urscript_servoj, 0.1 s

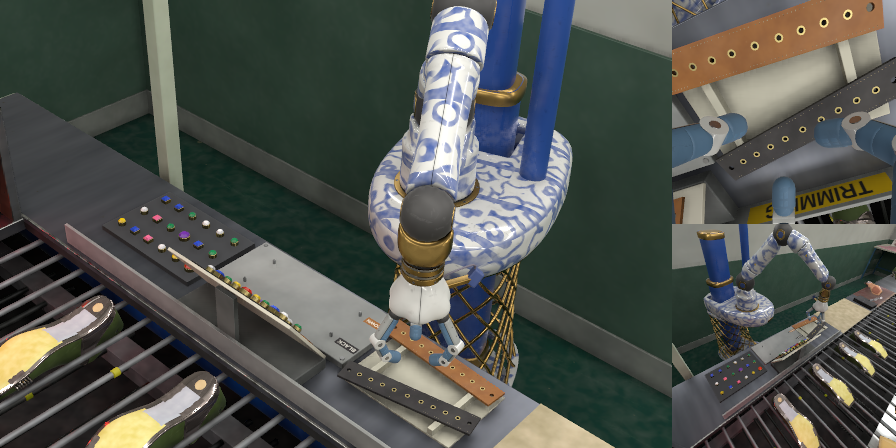R joints -23 32 -9 98 6 52 -8, 517 134 74, -2 -1 -100, 94 34 -2, 52, tips 0 -38 142, 28 16 137, -28 16 137. Torso joints 465. Base. Camera 1563 471 1068, -75 -34 -57, -42 91 2
servoj([-0.4035, 0.5551, -0.1564, 1.7083, 0.0995, 0.9035, -0.1433])
rq_move(161)
set_thumb([0.000, -0.038, 0.142])
set_index([0.028, 0.016, 0.137])
set_middle([-0.028, 0.016, 0.137])
set_torso([0.465])
set_base([0.000, 0.000, 0.0000])

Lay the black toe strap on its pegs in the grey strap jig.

servoj([-0.4125, 0.6265, -0.1817, 1.6553, 0.1417, 0.8820, -0.0199])
rq_move(184)
set_thumb([0.000, -0.033, 0.139])
set_index([0.026, 0.015, 0.135])
set_middle([-0.026, 0.015, 0.135])
set_base([0.000, 0.000, -0.0001])
